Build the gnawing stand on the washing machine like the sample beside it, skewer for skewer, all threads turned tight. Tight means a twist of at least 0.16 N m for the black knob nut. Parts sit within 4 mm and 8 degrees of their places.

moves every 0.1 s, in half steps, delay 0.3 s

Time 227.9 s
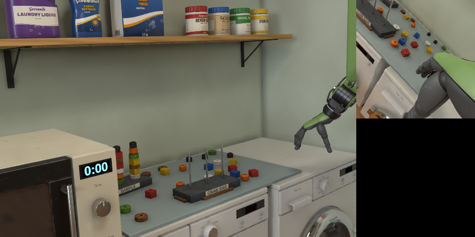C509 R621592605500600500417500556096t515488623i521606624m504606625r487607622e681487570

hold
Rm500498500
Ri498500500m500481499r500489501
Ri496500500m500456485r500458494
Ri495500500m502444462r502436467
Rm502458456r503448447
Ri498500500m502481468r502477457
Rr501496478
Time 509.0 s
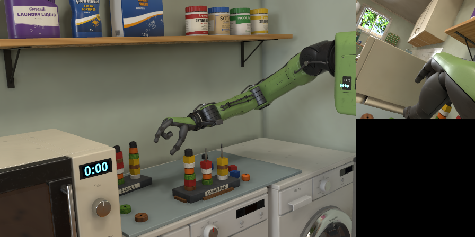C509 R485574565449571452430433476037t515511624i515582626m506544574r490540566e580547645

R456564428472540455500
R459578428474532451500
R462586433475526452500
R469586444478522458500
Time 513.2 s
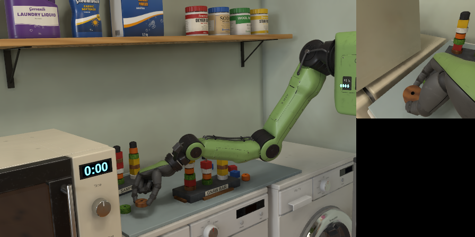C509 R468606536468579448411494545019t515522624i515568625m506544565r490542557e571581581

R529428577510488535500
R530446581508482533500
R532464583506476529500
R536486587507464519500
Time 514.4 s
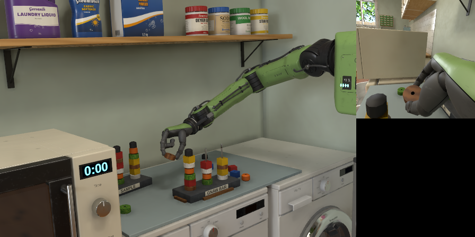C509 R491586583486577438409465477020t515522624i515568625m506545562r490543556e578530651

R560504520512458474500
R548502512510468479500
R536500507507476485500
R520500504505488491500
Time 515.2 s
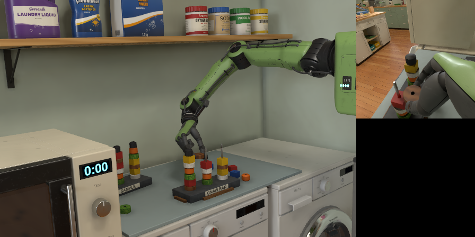C509 R513589593542580457428500431020t515522624i515568625m506545562r490543556e562505643

R500488497e502490501
R500472500e502474501
R502458501e502460501
R503452500e502456501
R501454498e502456501
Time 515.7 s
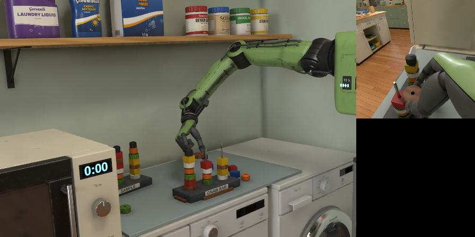C509 R513588593542580457428500431020t515522624i515568625m506545562r490543556e562503643

R501464498e502464501
R501482498
hold
hold
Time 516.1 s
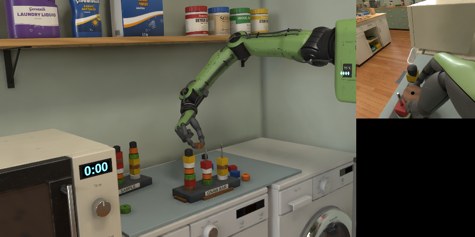C509 R513578593542580457428500431020t515522624i515568625m506545562r490543556e562494643

hold
R500498500
hold
R512500489500496500500
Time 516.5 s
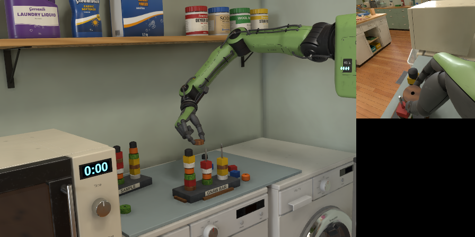C509 R513576593542580457428500431020t515522624i515568625m506545562r490543556e562492643

R524504476500488500500
R528504471500486500500
R525504474500490500500
R516502485
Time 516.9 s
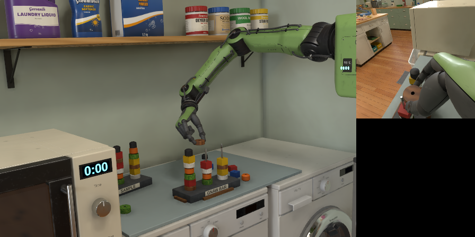C509 R515576591543580458430500429020t515522624i515568625m506545562r490543556e562491643

R507504495
R503506500500504500500t500519495
R500508500498506499500
R500508500500506500500
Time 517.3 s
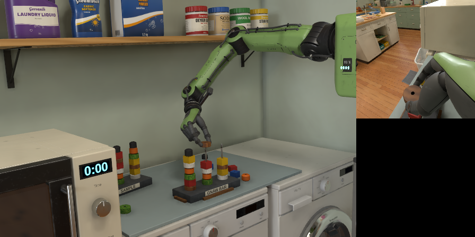C509 R519577587545580461434500425020t515522624i515568625m506545562r490543556e561490642

R500508500500506500500
R500506500500504500500
hold
hold
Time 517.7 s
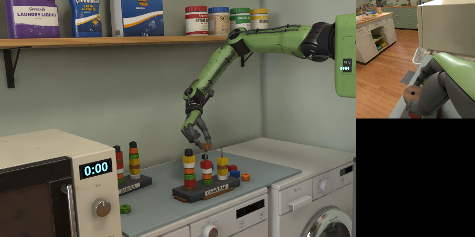C509 R519579587544580459431500427019t514522624i515568625m506545562r490543556e561492643

hold
R500508500500508500500
R502520501500516500500
R503528503500522500500
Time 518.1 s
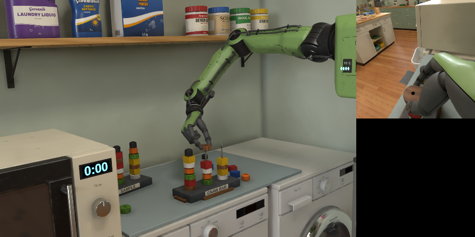C509 R519580587543580458430500428019t514522624i515568625m506545562r490543556e562492643

R503534503500526500500t502518496
R502534501502526501500
R503528500502524501500
R503520500500518500500
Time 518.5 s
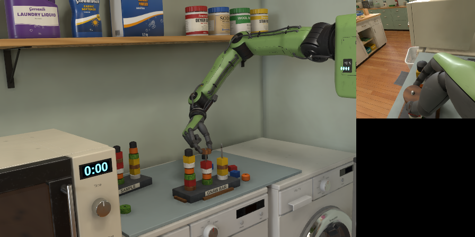C509 R519584587539580454424500436019t514522624i515568625m506545562r490543556e565496646

R502514501500512500500
R500508500500506500500
hold
hold
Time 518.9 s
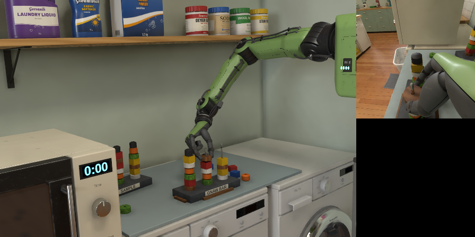C509 R520590587530580448413500451019t514522624i515568625m506545562r490543556e570501649

R500500500500500500500t501514497i502487497
Rt501505499i501495499
R500502500t500499500i500501500
R500500500500498500500t500498500i500502500
R498486499500488500500t500497500i500503500
R498470499500478500500t500496500i500504500
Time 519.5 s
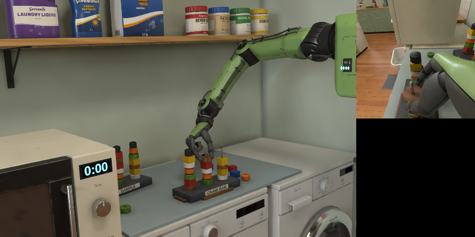C509 R520591587529580447412500452020t514522624i515569625m506545562r490543556e571502650

R495468506500474500500t500493500i500508500m500499505r500498504
R494474516499476502500t501496500m500498507r500499505
R494486534497484500500m500499509r500500506
R500496552497492500500m500500506r500499506
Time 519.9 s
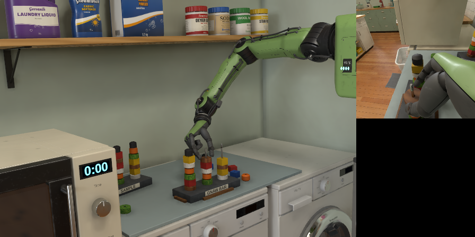C509 R519588588533580450416500445025t514519624i515572626m506545562r490543556e568499648

R511514567497498500500m500500505
R523528575497500500500r500498504
R537542579m500500502
R549548581503500500500
